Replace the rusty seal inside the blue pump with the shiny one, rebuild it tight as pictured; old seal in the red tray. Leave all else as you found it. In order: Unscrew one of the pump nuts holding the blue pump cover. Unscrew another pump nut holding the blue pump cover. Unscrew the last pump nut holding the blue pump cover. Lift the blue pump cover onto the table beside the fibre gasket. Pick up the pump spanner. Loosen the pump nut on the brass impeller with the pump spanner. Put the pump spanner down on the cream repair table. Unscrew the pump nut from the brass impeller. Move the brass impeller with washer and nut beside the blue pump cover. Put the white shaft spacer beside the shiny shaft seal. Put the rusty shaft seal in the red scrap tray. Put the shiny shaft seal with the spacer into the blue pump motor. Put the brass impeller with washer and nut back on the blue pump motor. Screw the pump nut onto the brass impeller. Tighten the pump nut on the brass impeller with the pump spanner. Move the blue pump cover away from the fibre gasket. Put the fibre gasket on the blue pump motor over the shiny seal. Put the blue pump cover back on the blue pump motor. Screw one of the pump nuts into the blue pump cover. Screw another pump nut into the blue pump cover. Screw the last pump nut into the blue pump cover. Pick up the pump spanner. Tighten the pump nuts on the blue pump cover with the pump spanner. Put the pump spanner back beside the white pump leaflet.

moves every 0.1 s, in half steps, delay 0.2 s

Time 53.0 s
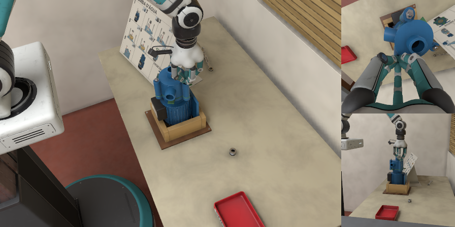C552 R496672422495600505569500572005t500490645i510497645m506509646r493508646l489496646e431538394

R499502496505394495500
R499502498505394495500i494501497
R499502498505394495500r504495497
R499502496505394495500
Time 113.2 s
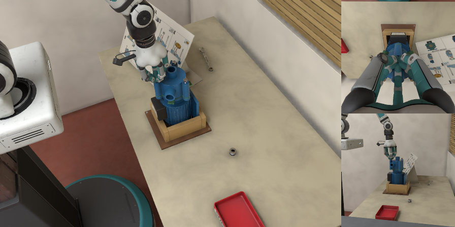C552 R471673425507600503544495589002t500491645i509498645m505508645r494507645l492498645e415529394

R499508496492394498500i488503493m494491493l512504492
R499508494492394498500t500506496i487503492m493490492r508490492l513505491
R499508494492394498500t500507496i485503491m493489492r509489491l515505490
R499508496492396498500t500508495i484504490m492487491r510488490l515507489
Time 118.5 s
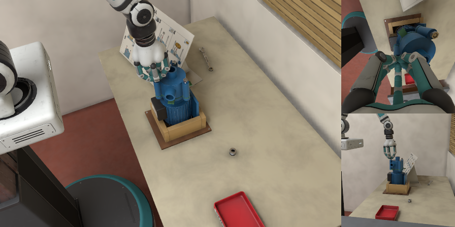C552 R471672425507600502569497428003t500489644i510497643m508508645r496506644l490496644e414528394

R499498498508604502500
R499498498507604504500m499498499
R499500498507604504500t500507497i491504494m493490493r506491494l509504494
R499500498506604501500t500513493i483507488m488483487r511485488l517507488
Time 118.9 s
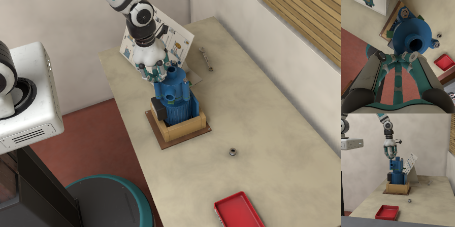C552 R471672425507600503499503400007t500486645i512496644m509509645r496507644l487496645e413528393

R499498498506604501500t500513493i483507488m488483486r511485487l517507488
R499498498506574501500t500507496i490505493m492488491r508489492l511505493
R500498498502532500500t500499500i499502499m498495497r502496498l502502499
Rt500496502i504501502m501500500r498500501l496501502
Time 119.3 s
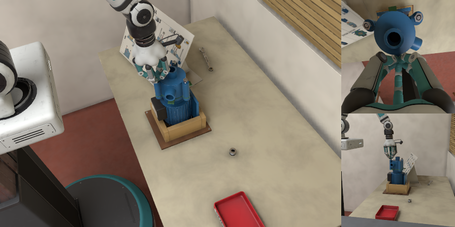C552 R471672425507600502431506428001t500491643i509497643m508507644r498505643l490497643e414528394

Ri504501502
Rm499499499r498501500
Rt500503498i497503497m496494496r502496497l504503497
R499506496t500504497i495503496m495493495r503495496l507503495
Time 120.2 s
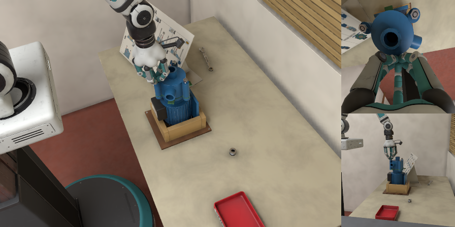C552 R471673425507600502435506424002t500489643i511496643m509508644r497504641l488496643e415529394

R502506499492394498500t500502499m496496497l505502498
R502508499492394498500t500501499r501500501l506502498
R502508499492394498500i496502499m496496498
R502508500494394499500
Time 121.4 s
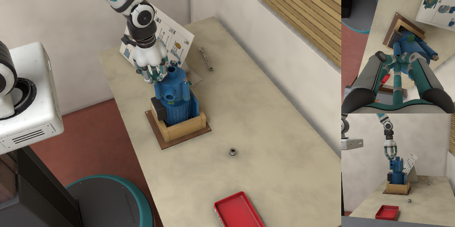C552 R472673425507600502600493505002t500488644i511498644m507509646r496502642l487495646e414529394

R495510497492394500500t500502499m496494496r503499499l509503495
R495510497492394500500r502500500l508503496
R495510497492394498500t500502499i494501497r503499499l509504495
R495510495492394498500t500503498i493501496m495492495r504498498l510504494
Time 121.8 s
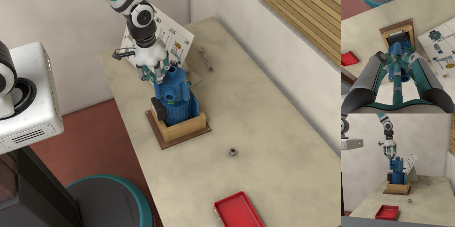C552 R472673425507600503567493573002t500489644i511498644m506510645r496502642l487495647e414529394

R495510495492394498500t500504498i492501496m495491494r505497497l512504493
R495510495492394498500i491502495m494490493r505496496l513505492
R496510493490394498500t500505498i489502495m493490493r506495496l514505492
R498510493490392498500t500506497i488503494m493489492r507494495l515505491
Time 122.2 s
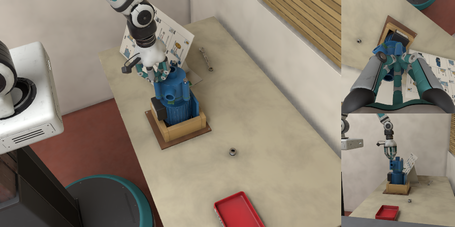C552 R472673426507600503496497600001t500489644i511498644m506509645r496502642l487495646e414529394

R498510493492392498500i487503493m492488491r507493494l516506490
R498510493492394498500t500506496i487503492m492487491r508492493l516506489
R499510494492394498500t500507496i486503491m491486490r509491493l518506489
R499510494492394498500t500508495i485504490m491485489r510490491l519507487
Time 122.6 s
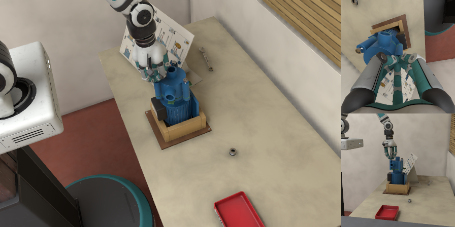C552 R471673426507600503427503568001t500491644i510498644m505509645r496503642l488495646e414529394

R501510494492394498500i484504490
R501510494492404498500i485504490
R501510494496442499500t500507496m491486490r509491492l518507488
R501510494500478500500t500506496
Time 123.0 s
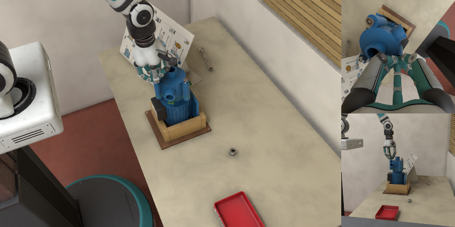C552 R471673425507600502400507497000t500491643i510498644m505509645r496502642l488495646e414529394

Ri486504491m492487490
Rl517506489
R503508497r509492493
R503500497i485504490r509491492l518507488
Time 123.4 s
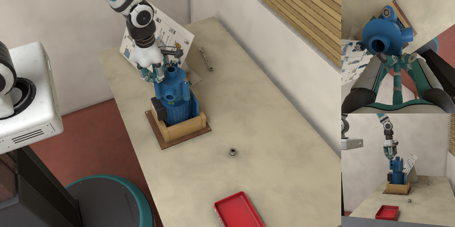C552 R471673425506600503404507471000t500491643i510498644m505508645r496502642l488495646e414529394

R503494495500510500500t500508495m491486489r510491492
R503494495502546500500l518507487
R503494497506584501500
R503496497508602502500t500496503i503498503m503501502r497507504l500501501
R503496497506606501500t500498502i499500500m499497499r500502501l504502498
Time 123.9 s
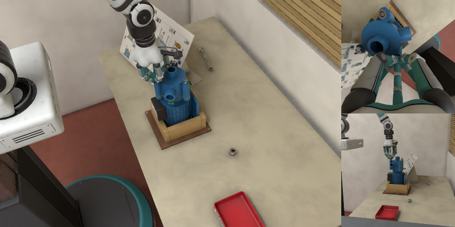C552 R471673425506600502401506485000t500491643i509498644m505509645r496503643l488496646e414528394

R501498496504574501500t500501500i495501498m496494497r501501500l508503496
R499500498t500499501i501499501m501500500r496507503l501501499
Rm501500500r496507504
R499500498500500500500
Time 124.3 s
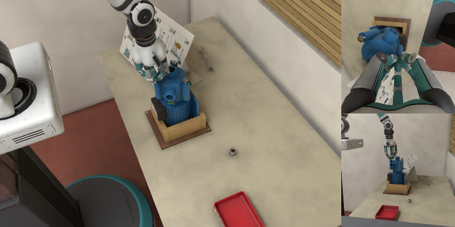C552 R471672425506600502414504551003t500489645i511497645m507510647r497503643l487496647e414528393

hold
hold
R499498498
R499498498500502500500l501500500
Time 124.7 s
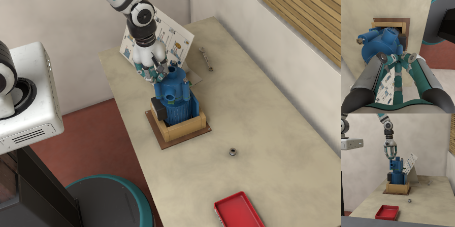C552 R471672425506600502415504553009t500487646i512496647m508511647r493509646l487496647e414528394

R499498498502508500500
R499498498504532501500
R497498497506568501500
R499498498506594501500
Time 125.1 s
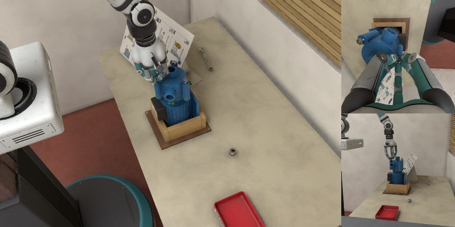C552 R471672425506600502417504555010t500487646i512496647m508511647r493510647l487496647e414528394

R499498498506604501500
R499498498507604504500
R499498498507604504500
R499498496508604502500
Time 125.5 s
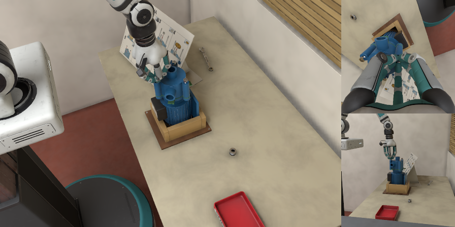C552 R471672425507600502465500593010t500487646i512496647m508511647r493510647l487496647e414528394

R499498498508604502500
R499498498507604504500
R499500498507604504500
R499500496508606502500
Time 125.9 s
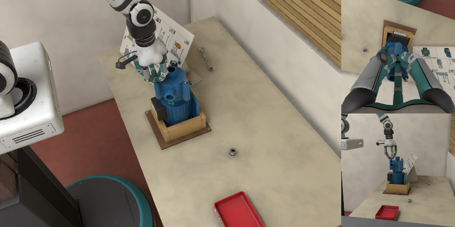C552 R471672425507600503540495591010t500487646i512496647m508511647r493510647l487496647e413528393

R499498496508606502500
R499498498507604504500
R499498498507604504500
R499498498505604503500
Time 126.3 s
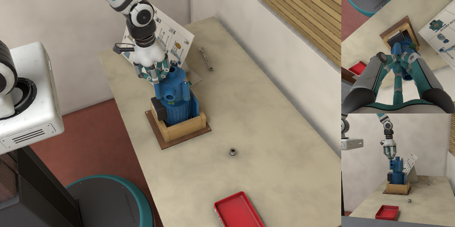C552 R471672425507600503593493536010t500487646i512496647m508511647r493510647l487496647e414528393

R499498498506604501500
R499498498508604502500
R499498498508604502500
R499498496508604502500
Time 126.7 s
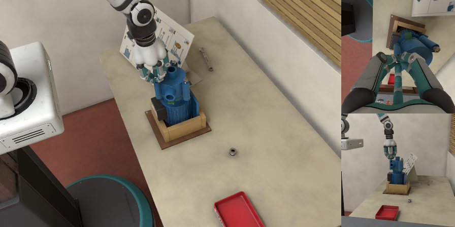C552 R471672425506600502592495460010t500487646i512496647m508511647r493510647l487496647e414528394

R499498498508604502500
R499498498507604504500
R499498498507604504500
R499500498508606502500
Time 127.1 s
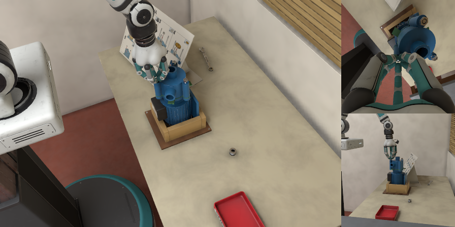C552 R471672425507600503537500407010t500487646i512496647m508511647r493510647l487496647e413528393

R499498498506606501500
R499498498505604503500
R499498498506590501500
R499498496504552501500
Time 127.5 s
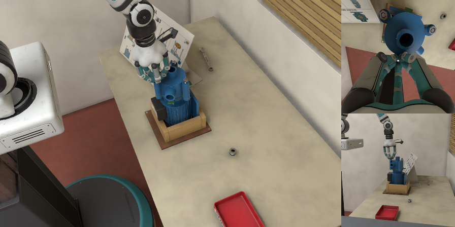C552 R471672425506600503461505408010t500487646i512496647m508511647r493510647l487496647e414528393

R499498496502518500500
hold
hold
R499508498
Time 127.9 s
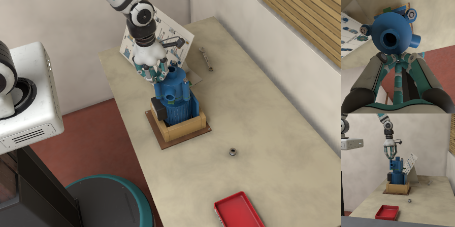C552 R471672425506600503426506433010t500487646i512496647m508511647r493510647l487496647e414528393

R499514498500492500500
R499510498498456500500
R499504498495418497500
R499504498493398496500m499499499
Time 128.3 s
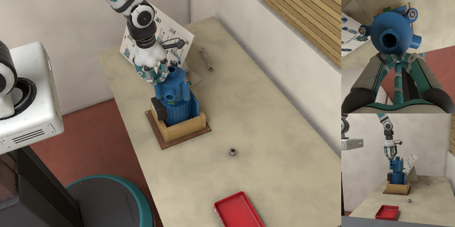C552 R471674425506600503428506431010t500487646i513496647m508511647r492511647l487496647e415529394

R499502498492394498500t500501500i498500499r501499499l502501499
R499502498494394499500m499498499r502499499
R499502498494394499500
R499500498493394496500m499497499
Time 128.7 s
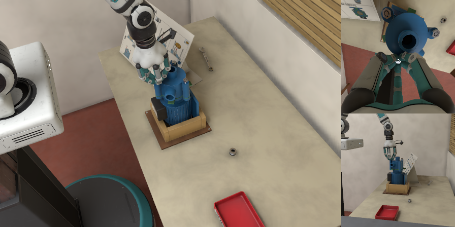C552 R471674425507600502487503401011t500487647i513496647m508512647r491511647l487495647e415529394

R499500498493394496500t500502499i497500499l502502499
R499500498494394499500r503499499
R499500496494394499500t500502499i497500499m499496499
R499500496492394498500r503498498
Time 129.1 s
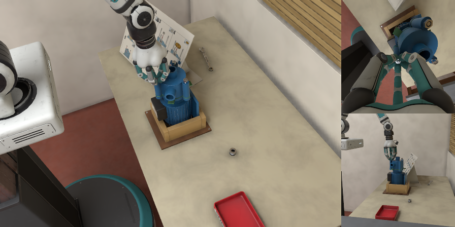C552 R471674425507600502560498420011t500487647i513496647m508512647r491511647l487495647e415529394

R499500498493396496500t500502499i496500498r503498498l503502499
R499500498493396496500m498496498r503498498
R497500497492396498500
R497500497492396498500t500503499r504498498
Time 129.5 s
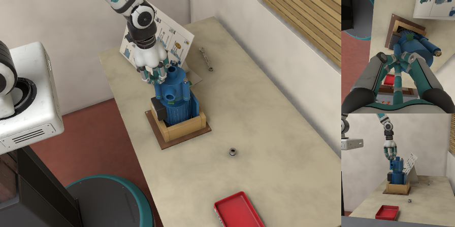C552 R471674425507600503599494486011t500487647i513496647m508511647r492511647l487496647e415529394

R499502498494396499500m498495497l503502498
R499500496494396499500r504497498
R499500496492394498500
R499500498493394496500i496501498
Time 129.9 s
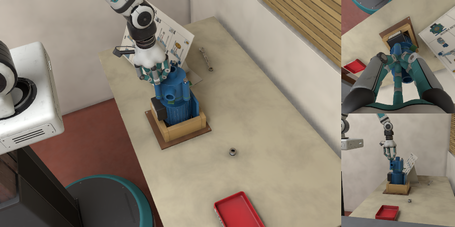C552 R471674425507600503580493560010t500487647i512496647m508511647r492511647l487496647e415529394

R497500497493396496500i495501498
R497500497492396498500m497495497
R499500498492396498500r505496497l504502497
R499500498495396497500m497495497
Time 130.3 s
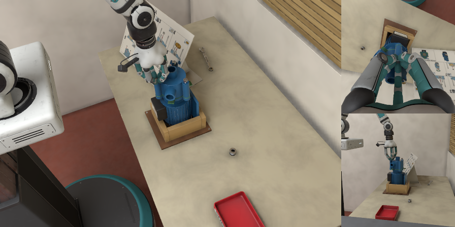C552 R471674425507600503514496599010t500487647i512496647m508511647r492511647l487496647e415529394

R497500497495396497500
R499500496493394496500t500503498m497495497l505503498
R499500496492394498500r505496497
R499500498492396498500
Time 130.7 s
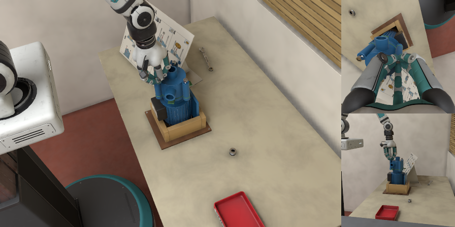C552 R471674425507600503441502581010t500487647i512496647m508510647r492511647l487496647e415529394

R499500498495396497500l505503497
R497500495495396497500r505495497
R499500496495406497500l505503497
R499500498496442499500m496495498
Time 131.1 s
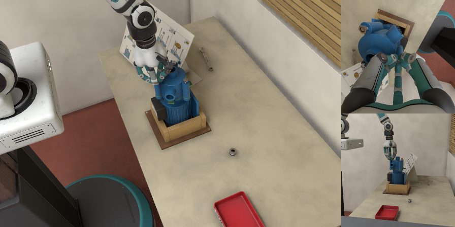C552 R471674425506600503401506515010t500487647i512495647m508510647r492511647l488496647e415529394

R499500498498480500500t500504498
Ri495502497m496495497r505495496
hold
R499498496i495503497
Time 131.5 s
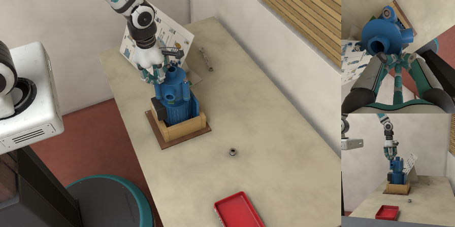C552 R471674425506600503405507470010t500487647i512495647m508510647r492510647l488496647e415529394

R499490496m495495497l506504497
R499484496502510500500t500505498
R499486498504548501500
R499494498506586501500t500501499i498501499m498498498r502498499l503502498
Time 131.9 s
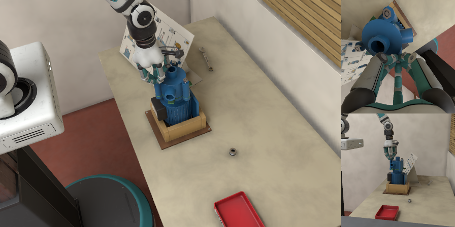C552 R471673425506600503404507471008t500488646i512496647m508510647r493510646l488496647e414529394

R499498498506602501500t500499500i501500500m500501500r499500501l500499500
R499498498507604504500r499501501l499499500
R500498498507604504500
R500498498506604501500
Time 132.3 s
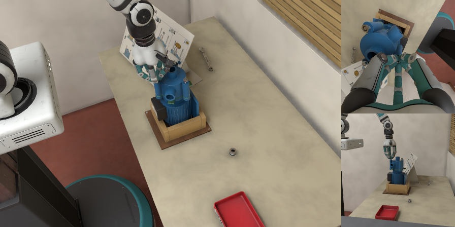C552 R471672425507600502405506532008t500488646i512496646m507510647r493510646l489497647e413528393

R499498498506604501500
R499498498508604502500
R499498496507604504500
R499498496507604504500
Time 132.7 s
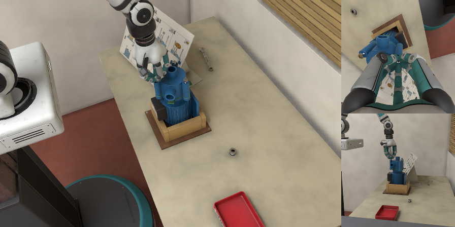C552 R471672425507600502455501589009t500488646i512496646m507510647r493510647l488496647e413528393

R499500498508604502500
R499500498508606502500
R499498498507606504500
R499498498507604504500
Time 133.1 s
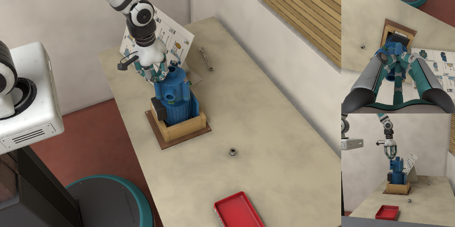C552 R471672425507600503531495595009t500488646i512496646m507510647r493510647l488496647e413528393

R499498498508604502500
R499498498508604502500
R499498498507604504500
R499498496507604504500
